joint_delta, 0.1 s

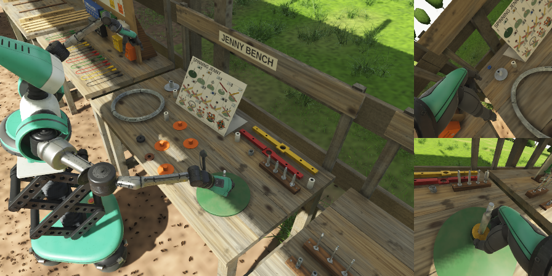R joints 85 59 -78 50 94 -40 25, 691 -517 50, 23 36 -90, 86 -52 1, 26, tips 16 19 124, 15 75 125, 6 45 63, -10 43 56, -22 42 51. L joints 112 75 -73 87 86 -79 8, 564 440 284, 2 -1 -100, -100 6 -3, 64, tips 15 7 124, 15 -100 125, 6 -44 74, -10 -40 67, -21 -39 60. Torso joints 186. Base. Camera 290 -1238 1081, 30 68 -67, 91 -40 0

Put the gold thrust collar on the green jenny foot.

R501500500500499500500502t500498500i500500500m500500500r500500500l500500500 L464465487469471557569487t500489500i500506500m500500500r500500500l500500500
